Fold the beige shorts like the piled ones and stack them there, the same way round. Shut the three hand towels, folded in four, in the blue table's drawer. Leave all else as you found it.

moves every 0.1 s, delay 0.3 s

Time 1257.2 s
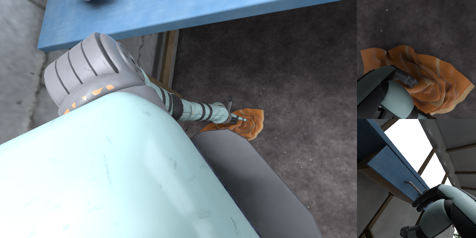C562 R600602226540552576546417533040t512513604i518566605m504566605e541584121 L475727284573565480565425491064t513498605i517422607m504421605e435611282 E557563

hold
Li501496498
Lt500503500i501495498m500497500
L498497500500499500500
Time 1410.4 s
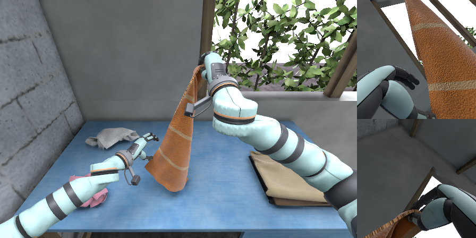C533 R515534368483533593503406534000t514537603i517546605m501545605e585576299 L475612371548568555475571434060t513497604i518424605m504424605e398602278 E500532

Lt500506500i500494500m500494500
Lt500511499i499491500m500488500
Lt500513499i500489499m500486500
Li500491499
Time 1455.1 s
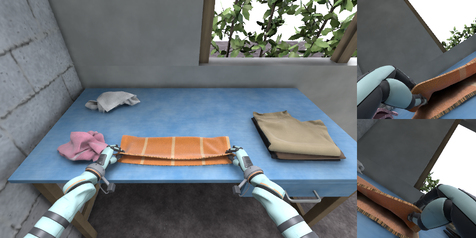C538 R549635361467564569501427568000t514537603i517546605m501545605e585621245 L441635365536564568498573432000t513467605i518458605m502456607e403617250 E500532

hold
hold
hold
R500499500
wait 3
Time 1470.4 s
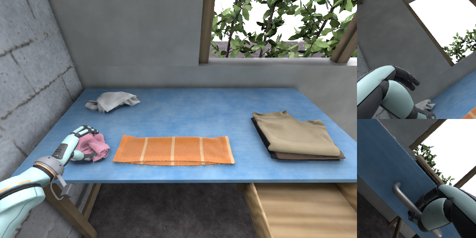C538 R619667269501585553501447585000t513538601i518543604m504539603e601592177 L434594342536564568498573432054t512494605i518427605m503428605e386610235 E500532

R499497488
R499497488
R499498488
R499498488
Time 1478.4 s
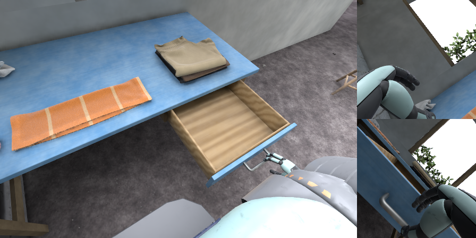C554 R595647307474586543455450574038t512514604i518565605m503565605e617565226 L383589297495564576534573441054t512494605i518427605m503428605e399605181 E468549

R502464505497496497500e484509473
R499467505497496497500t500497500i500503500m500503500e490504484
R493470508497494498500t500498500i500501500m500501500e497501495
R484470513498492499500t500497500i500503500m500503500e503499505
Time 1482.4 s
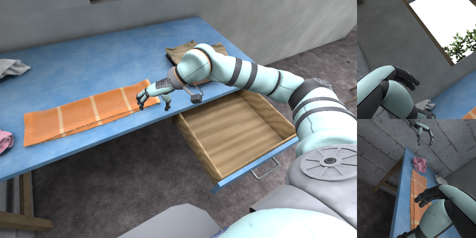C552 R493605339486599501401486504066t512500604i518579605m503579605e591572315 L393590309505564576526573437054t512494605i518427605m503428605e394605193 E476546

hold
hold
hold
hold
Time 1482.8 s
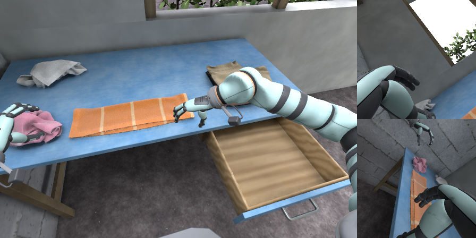C549 R511606337487599503403486520066t512500604i518579605m503579605e604573298 L407590325518564575516573433054t512494605i518427605m503428605e389606209 E485543

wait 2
B507502500
B521506500
B535509500
B543512499
B546513499
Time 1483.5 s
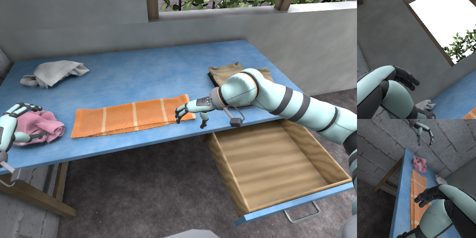C549 R511605338486599503403486520066t512500604i518579605m503579605e602573301 L407590326518564575515573434054t512494605i518427605m503428605e387606214 E486543

B541511500
B529508500
B513504500
hold
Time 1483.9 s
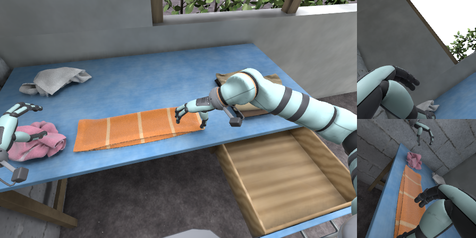C549 R512606336487599502403487521066t512500604i518579605m503579605e603572298 L408591325518565574516573433054t512494605i518427605m503428605e388606210 E486543

hold
hold
hold
hold
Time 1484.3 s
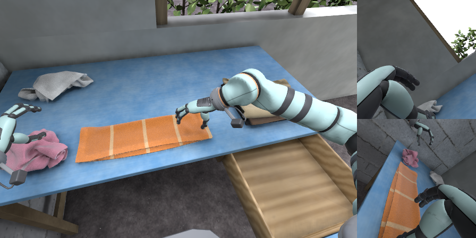C549 R512605336487599503403486520066t512500604i518579605m503579605e604572297 L408590324518564575515573434054t512494605i518427605m503428605e389606209 E486543

hold
hold
hold
hold
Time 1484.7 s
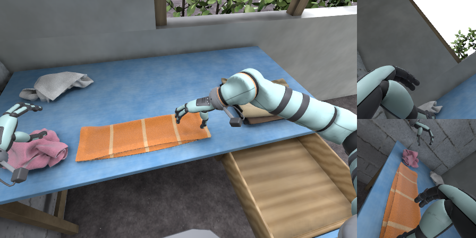C549 R512606337487599502403486520066t512500604i518579605m503579605e604573297 L408591325518564574515573433054t512494605i518427605m503428605e389606209 E486543

R490501502500498499500
R479504505500495498500t500499500
R468506507500492498500
R462508508500490497500i500501500m500501500
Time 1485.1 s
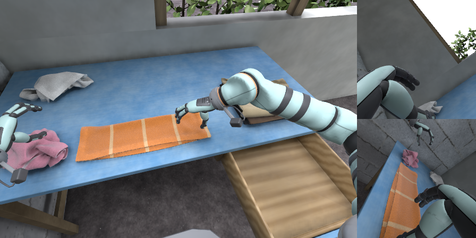C549 R511606337487599503403486520066t512500604i518579605m503579605e602573299 L408590325518564575515573433054t512494605i518427605m503428605e388606210 E486543

R461510508500489497500
R463511508501489497500
R467511507501489497500
R471512506501489497500
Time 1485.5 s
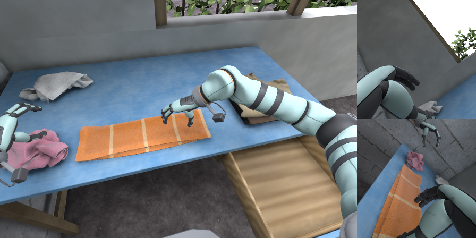C549 R497610340491600500401491507067t512499604i518579605m503579605e586575309 L408590325518564574515573433054t512494605i518427605m503428605e389606210 E486543

R475513506501491497500
R478514506501492498500
R480516505501494498500
R481517505501495499500
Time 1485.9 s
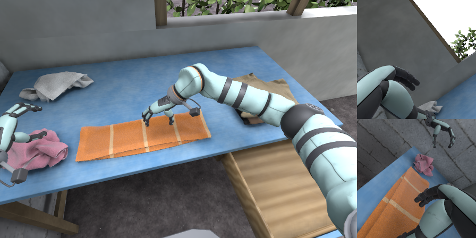C549 R483616344496600499401496490067t512499604i518579605m503580605e570575315 L408590325518564574515573433054t512494605i518427605m503428605e389606210 E486543

R484516504501495499500
R489515502501496499500
R495514500501498499500
R499512500501499500500
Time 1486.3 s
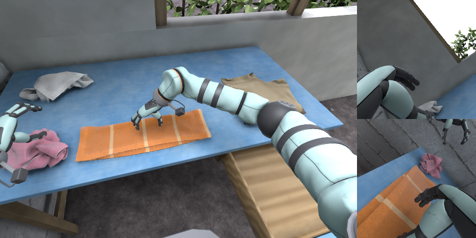C549 R474624347499600499402499480067t512499604i518579605m503580605e557577316 L408590325518564574515573433054t512494605i518427605m503428605e389606209 E486543

R501510499
R501509499500500500500
R501508499
R501507499
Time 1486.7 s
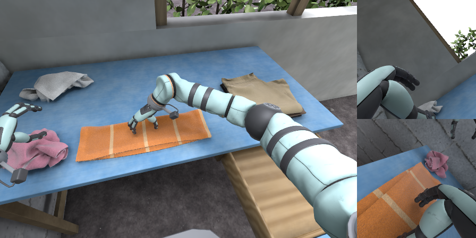C549 R471630348500600500403500477067t512499604i518579605m503580605e553579315 L408590325518564574515573433054t512494605i518427605m503428605e389606209 E486543

R501504499
R501502499
R501502499
Rt501500500m501500500
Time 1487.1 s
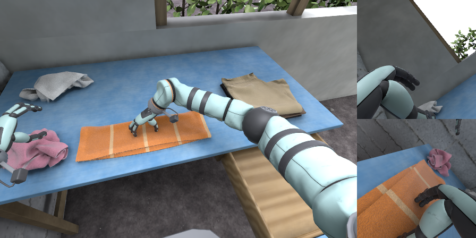C549 R471634348500600500403500477068t512499604i518579605m503580605e553580314 L408590325518564574515573433054t512494605i518427605m503428605e389606210 E486543

hold
Rm501501501
Rt501503501i500498500m500498501
Rt501513501i499493501m500496501
Rt501524500i499485501m500492500
Rt502535496i499478500m500488499
Rt503537491i500475497m500486498
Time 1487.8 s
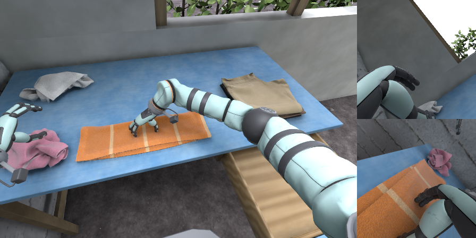C549 R471634348500600500403500477067t512499604i518579605m503579605e552580315 L408590325518564575515573433054t512494605i518427605m503428605e389606210 E486543

Rt503530489i500476494m500484497
Rt501516494i500482495m500484498
Rt500501500i500491498m500491500
Rt499498502i500494499m500496501
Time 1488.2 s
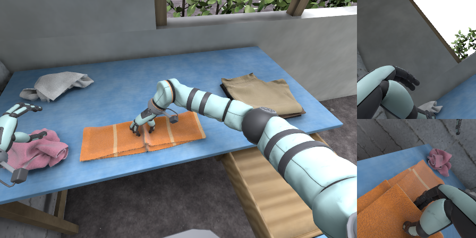C549 R471634348500600500403500477017t514533601i517559605m503566604e552581315 L408591325518564575515573433054t512494605i518427605m503428605e389606210 E486543

Rt499488503i500503500m500504501
Rt498478504i500512501m500511501
Rt498475503i500515501m500513501
Rt499476502i500516501m500513501
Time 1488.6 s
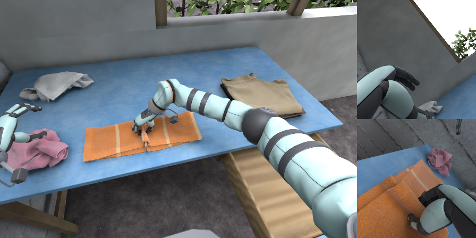C549 R471634348500600500403499477010t514534601i518555604m503558604e552581315 L408590325518564575515573433054t512494605i518427605m503428605e389606210 E486543

Rt499481500i500513500m501510501
Rt500485500i500510500m501508501
Rt500489499
Rt501500500i500501500m500501500
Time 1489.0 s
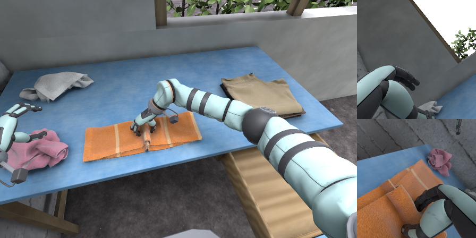C549 R471634348500600500403500477046t512511604i518569605m503570605e552580315 L408590325518564575515573433054t512494605i518427605m503428605e389606210 E486543

Rt501520499i500488500m500494500
Rt503537494i500477497m500488498
Rt504548485i499469493m500483497
Rt504538485i499473492m500483496
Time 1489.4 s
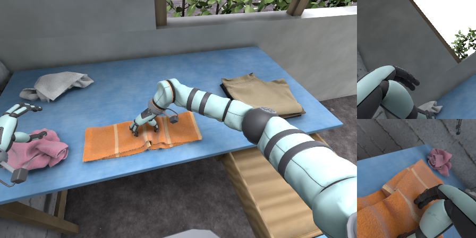C549 R471634348500600500403500477060t512502604i518574605m504574605e552580315 L408590325518564575515573433054t512494605i518427605m503428605e389606210 E486543

Rt502518492i500484495m500488498
Rt501508498i500489498m500493500
Rt500501501i500493500m500496501
Rt499498502i500496500m500497501
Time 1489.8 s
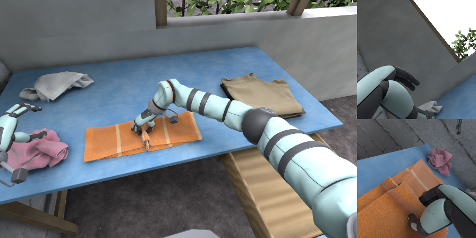C549 R471635348500600500403500477008t514536599i517554603m504558602e552581314 L408590325518564574515573433054t512494605i518427605m503428605e389606210 E486543

Rt499497502
Rt499497502i500498500
Rt499496501m500498500
Rt499498501
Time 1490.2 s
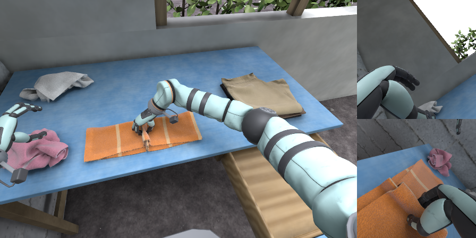C549 R471634348500600500403500477011t514531602i517554604m504556604e552581315 L408590325518564575515573433054t512494605i518427605m503428605e389606210 E486543

Rt501510497i500491497m500494499
Rt503524489i500482493m500490497
Rt504532481i500475488m500486495
Rt504531481
Ri499476488m501487495
Rt505531481i500475488
